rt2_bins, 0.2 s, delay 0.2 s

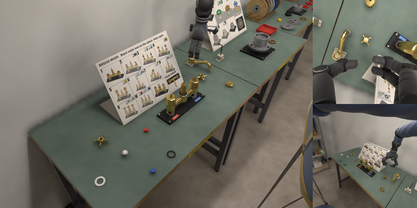R 657 -567 152, 5 2 -100, -17 99 1, 34, tips 0 -29 158, 15 27 160, -15 28 160. Camera 313 507 844, 34 -64 -69, -88 -47 0

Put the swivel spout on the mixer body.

0 133 96 111 128 127 97 199 128 128 128 128 128 128 128 128 128
